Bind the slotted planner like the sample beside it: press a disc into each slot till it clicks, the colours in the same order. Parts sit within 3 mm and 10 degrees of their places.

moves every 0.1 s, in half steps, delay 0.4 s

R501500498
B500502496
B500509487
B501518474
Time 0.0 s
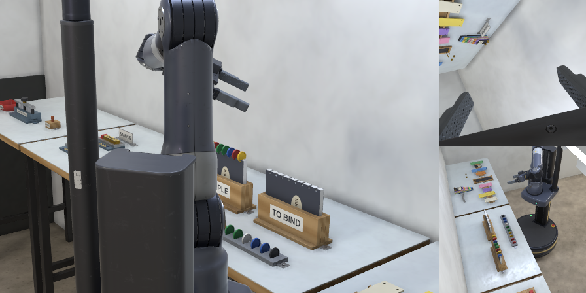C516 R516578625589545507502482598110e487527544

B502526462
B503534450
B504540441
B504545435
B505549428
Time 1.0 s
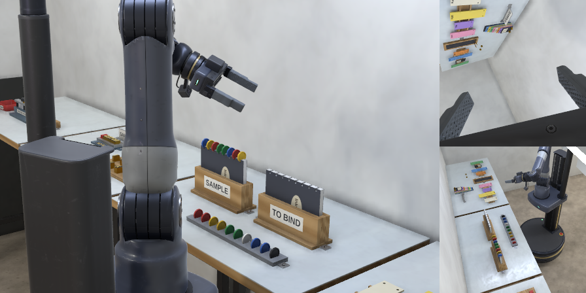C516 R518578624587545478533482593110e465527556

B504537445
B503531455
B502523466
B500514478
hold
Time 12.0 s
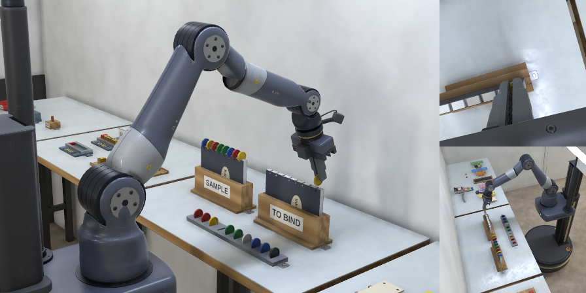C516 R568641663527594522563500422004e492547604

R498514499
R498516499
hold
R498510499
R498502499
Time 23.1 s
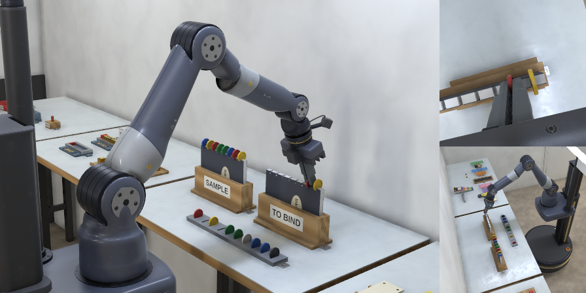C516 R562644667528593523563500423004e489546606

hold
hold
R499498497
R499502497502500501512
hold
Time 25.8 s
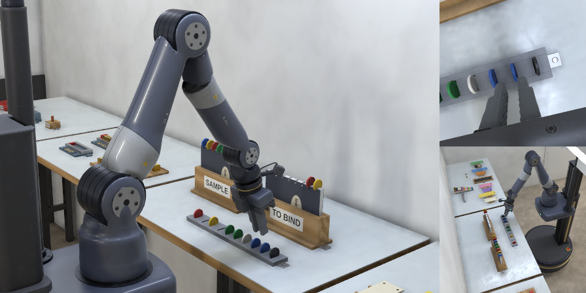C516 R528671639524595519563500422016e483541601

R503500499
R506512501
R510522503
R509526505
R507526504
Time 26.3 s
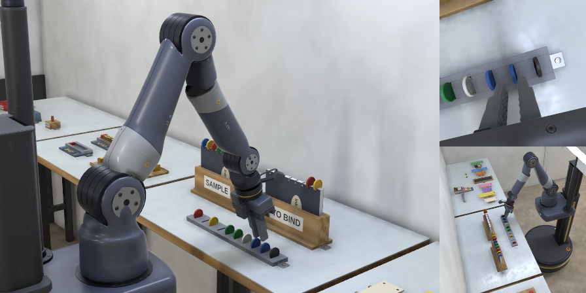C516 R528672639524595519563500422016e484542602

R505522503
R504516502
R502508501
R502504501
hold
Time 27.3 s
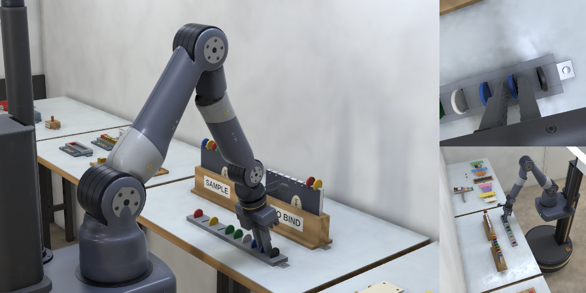C516 R531681641524595519563500422016e490547607

hold
hold
hold
hold
R500480500
R500456500
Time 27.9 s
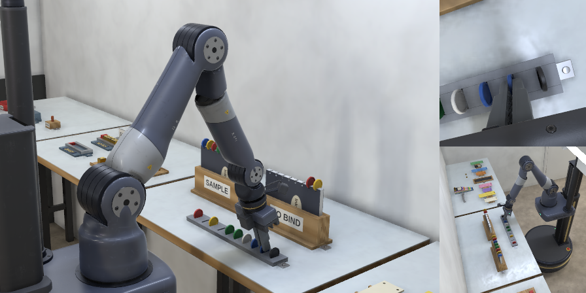C516 R531680641524595519563500422004e490547607

R503428504
R508408511
R516400522503500499500
R526402532
R537406546502500496500
R545414555
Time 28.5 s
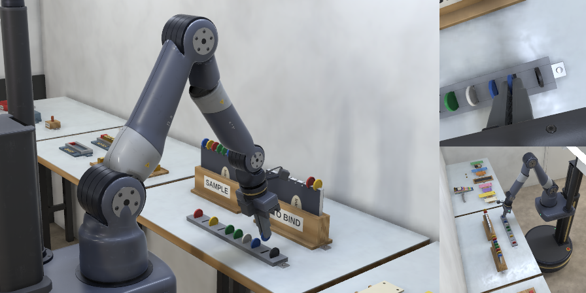C516 R532666642524595519563500422004e482540600

R554428565502500496500
R561444568504498497500
R567464571
R567482567504500497500
R554502548
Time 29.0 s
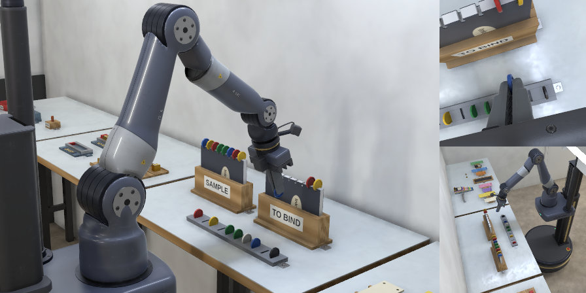C516 R542642656526594521563500422004e476537597

R534512529
R517510511
hold
hold
hold
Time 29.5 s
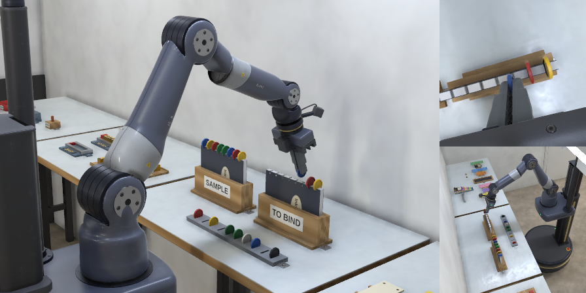C516 R557639671527594523563501422004e486544606

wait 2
R496506498
R496514498
R498516499
R499514497
R499514497
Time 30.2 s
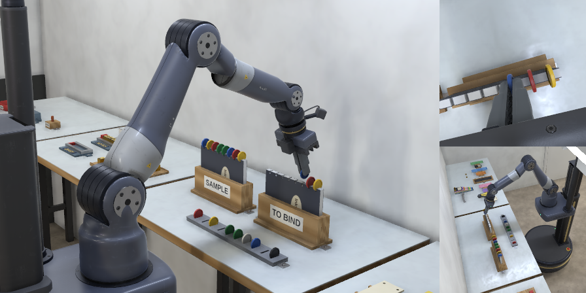C516 R558639671527593523563501422004e486545607

R499514497
R498514499
R498514499
R498516499
hold
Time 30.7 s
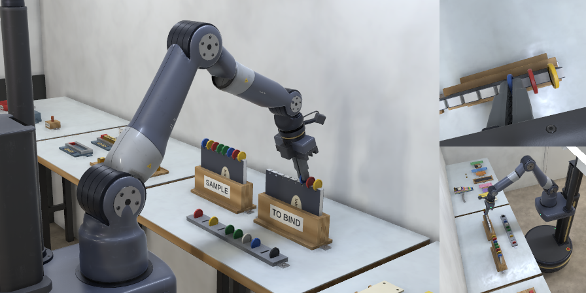C516 R557644671527593523563501422004e487546608

R498510499
R500504500
R500498500
R498492499
hold
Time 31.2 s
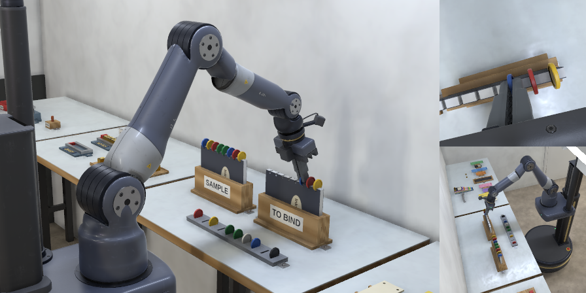C516 R557644671528593523563501422004e487546608

hold
R501494498
hold
R499496497
hold
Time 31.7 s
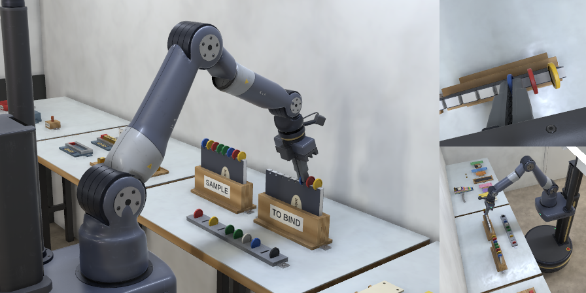C516 R557644672527594523563500422004e487546608

R499500497
R499502497500500500512
hold
R498500499
hold
hold
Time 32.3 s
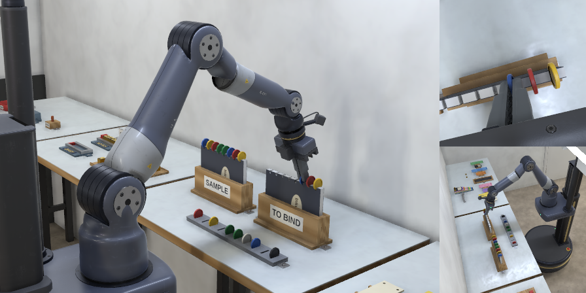C516 R558644672527594523563500422004e487546608

hold
hold
hold
hold
R500498496
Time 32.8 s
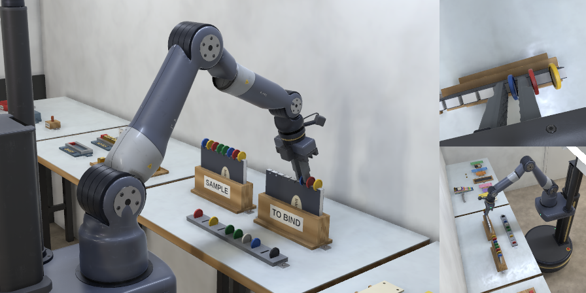C516 R557644672527594522563500422016e488546608

hold
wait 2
R489484492
R475472483
R448474470
R423488462499500502500
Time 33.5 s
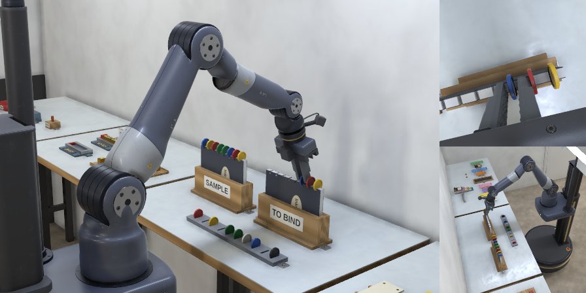C516 R558644671527594523563500422016e488546608

R407508462498500504500
R402528467496500503500
R405544475496500503500
R408556481
R415566485498500504500
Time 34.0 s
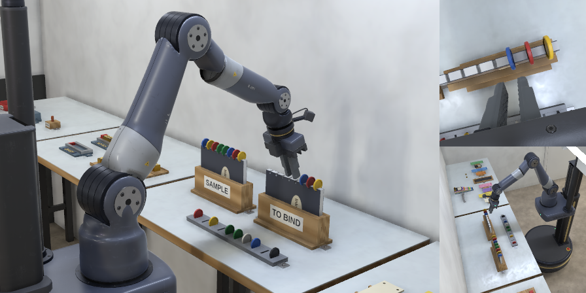C516 R545640665527594522563501422016e477538601

R420574489
R437580496
R454580501499500502500
R478564504
R493546505
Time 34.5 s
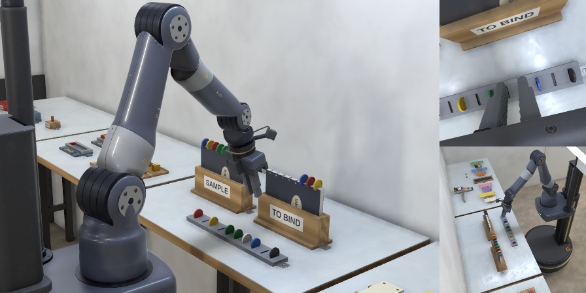C516 R520654659525595520563500422016e471537603

R499522502
hold
hold
R501498498
hold
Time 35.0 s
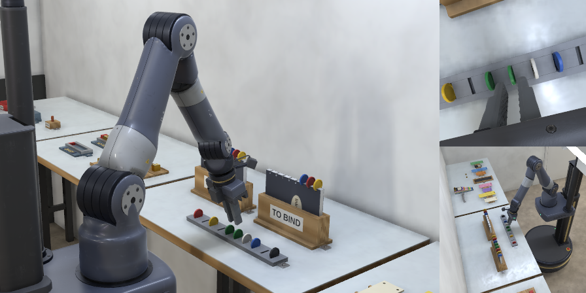C516 R512672660524595519563500422016e474543613

hold
hold
R503498499
hold
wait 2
R502512501
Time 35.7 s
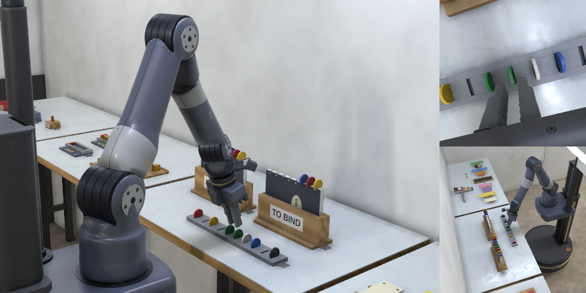C516 R512672660524595519563500422016e475543613

R503526504
R504530505
R504526505502500501500
R507520504
R506516501
R502510501
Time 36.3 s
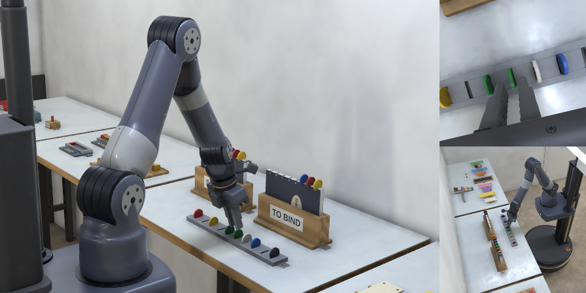C516 R513676661524595519563500422016e477546616

hold
R501500498
hold
R501500498500500500484
hold
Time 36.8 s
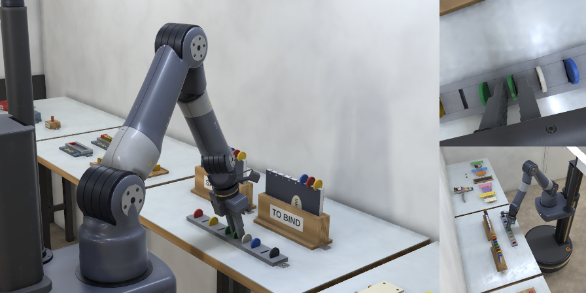C516 R514681662524595520563501422016e479549619

hold
hold
hold
R499498497
hold
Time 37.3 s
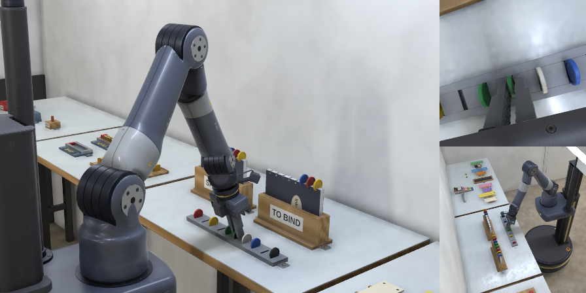C516 R514681662524595520563500422005e480549619

hold
R500482500
R501462498
R504440497
R510424498501500498500
R521410502
R534408504501500498500
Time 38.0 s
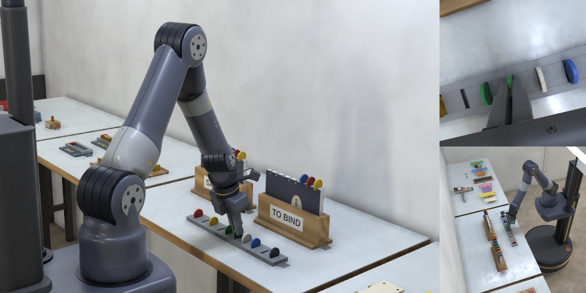C516 R514677662524595520563500422004e478546617

R548412507
R558418510501500498500
R565428514502500496500
R574436518
R582448525
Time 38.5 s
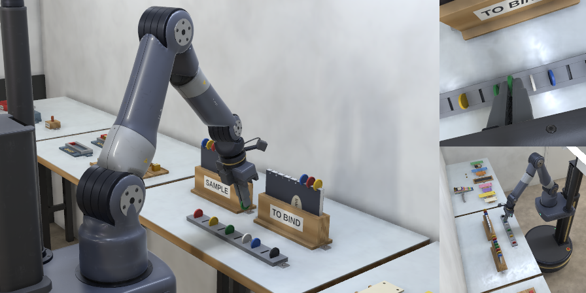C516 R521654663525595521563500422004e471537604

R584460528504500497500
R578478532
R570492534
R550506529
R531512518501500498500
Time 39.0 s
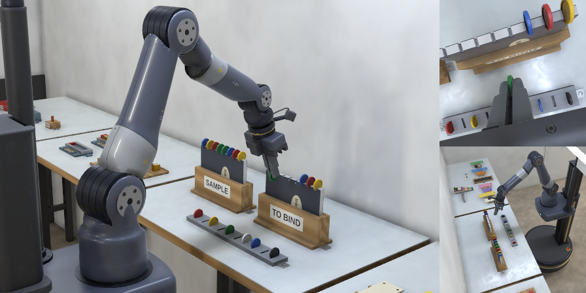C516 R542638669526594522563501423004e477539603

R513508509
hold
hold
hold
R499498497
